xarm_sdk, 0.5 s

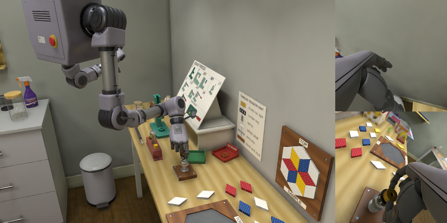R 220 -402 103, 0 -1 -100, -71 -70 1, 13, tips 15 26 108, 22 63 110, 5 45 63, -12 43 55, -28 40 51. L 546 418 301, 38 6 -92, 2 -100 -5, 96, tips 15 12 123, 26 -105 124, 5 -106 125, -16 -106 122, -40 -102 103. Camera -637 -1060 779, 70 60 -40, 64 -77 -4
right.set_servo_cartesian([220.4, -402.3, 103.2, 179.7, -0.3, -45.3])
right.set_gripper_position(112)
right.move_thumb(15.3, 26.3, 108.1)
right.move_index(22.3, 63.1, 110.0)
right.move_middle(5.0, 44.8, 62.7)
right.move_ring(-11.8, 43.0, 55.4)
right.move_little(-27.8, 40.3, 50.9)
left.set_servo_cartesian([545.8, 417.8, 300.6, -176.7, -22.4, -0.3])
left.set_gripper_position(850)
left.move_thumb(15.0, 12.0, 123.1)
left.move_index(25.9, -105.4, 124.4)
left.move_middle(5.0, -106.2, 125.3)
left.move_ring(-16.1, -106.4, 121.7)
left.move_little(-39.7, -102.0, 103.2)

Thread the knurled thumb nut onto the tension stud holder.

right.set_servo_cartesian([220.3, -405.4, 102.4, 180.0, -0.2, -7.7])
right.set_gripper_position(192)
right.move_thumb(15.4, 19.1, 108.1)
right.move_index(23.5, 71.5, 109.9)
right.move_middle(5.0, 43.8, 65.8)
right.move_ring(-11.8, 42.0, 58.4)
right.move_little(-27.8, 39.3, 52.9)
left.set_servo_cartesian([545.7, 417.9, 300.7, -176.7, -22.4, -0.3])
